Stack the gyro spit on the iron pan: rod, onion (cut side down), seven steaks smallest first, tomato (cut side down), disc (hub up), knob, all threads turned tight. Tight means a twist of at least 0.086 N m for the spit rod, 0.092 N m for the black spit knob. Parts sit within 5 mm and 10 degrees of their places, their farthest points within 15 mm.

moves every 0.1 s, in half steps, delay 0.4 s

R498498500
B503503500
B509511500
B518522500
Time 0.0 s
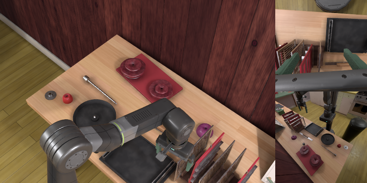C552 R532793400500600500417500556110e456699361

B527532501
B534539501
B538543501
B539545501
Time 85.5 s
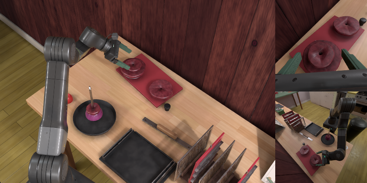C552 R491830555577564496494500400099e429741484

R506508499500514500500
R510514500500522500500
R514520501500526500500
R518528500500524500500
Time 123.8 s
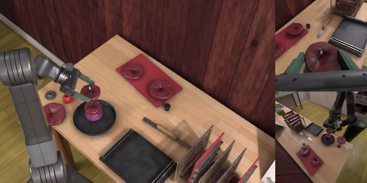C552 R452806484578562492489501401081e412700429

R502556498
R502548498
R502540498
R502530498
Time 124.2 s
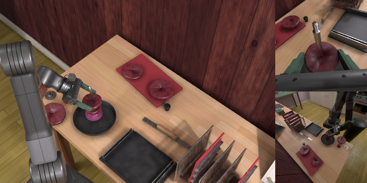C552 R452821484578562492489500401081e409706442

hold
hold
R502512498
R502504498501500506516
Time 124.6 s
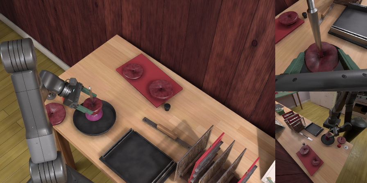C552 R452827484578562492489500401081e407709448

R502502498
hold
R500502498499500504500
hold
hold
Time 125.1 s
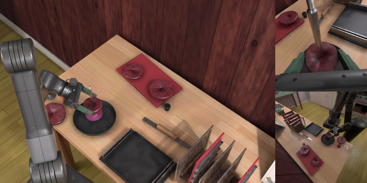C552 R452827484577563492489501401081e408709448

R498498498
R486492499
R469482504
R448468513
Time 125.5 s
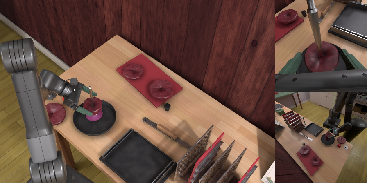C552 R452827484576564492489500401097e408709447

R440456524502498502513
R465448548500496508500
R501448572500492510500
R527452583501492513500
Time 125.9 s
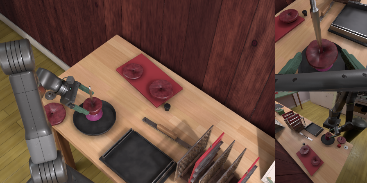C552 R447824485576564492489500401097e406708445

R539456584501490513500
R555468577501488513500
R569484568501488515500
R583504552501488515500
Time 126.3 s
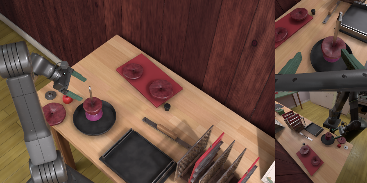C552 R442813498573569495493500400103e406706440

R591518536501488515500
R593530522501488515500
R596538512499490512500
R595542506499490512500
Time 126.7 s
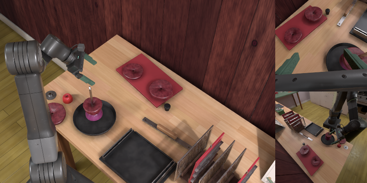C552 R455807515564576501501500400110e413706442

R592546501499490512500
R592546499499490512500
R592546501499492512500
R592544501500492510500
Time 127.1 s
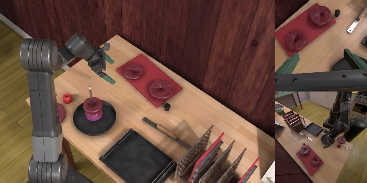C552 R476814520556583505510500400110e423708447

R588542500498490510500
R584540499498490510500
R580538501498492510500
R568532498498494510500
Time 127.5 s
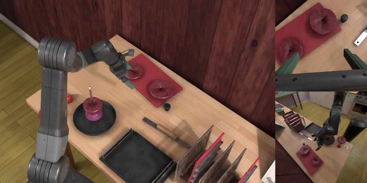C552 R496825521547588508516500401110e436713453

R553524499499496506500
R537516500499496504500
R523510499
R511504498
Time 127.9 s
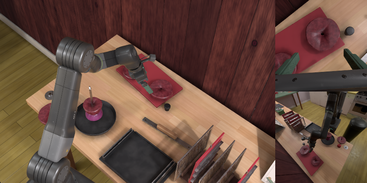C552 R515834521539592509523500403110e448720459

hold
hold
hold
hold
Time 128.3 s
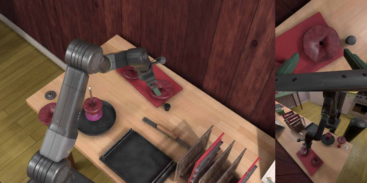C552 R522837521536593509525500403110e455724461

hold
R497498497
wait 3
R498502498499500506500
R497508497497502514500
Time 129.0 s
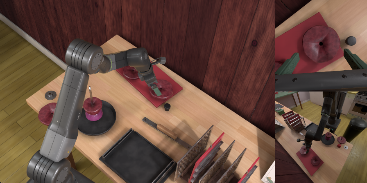C552 R522837521536593509525500403110e455725461

R497514497495502522500
R494518499494502527500
R494520499491504531500
R494520499491504531500
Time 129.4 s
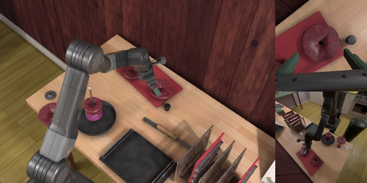C552 R522838521533594508525500403110e455725461

R494522499494502527500
R497524497495502522500
R502524498
R508522502
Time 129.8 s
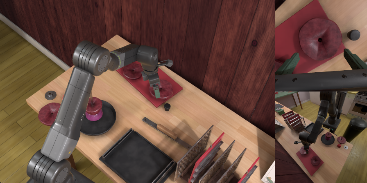C552 R521842521513599503522500403110e461729464

R510512500502500500500
R512504501
R510498500500500500500
hold
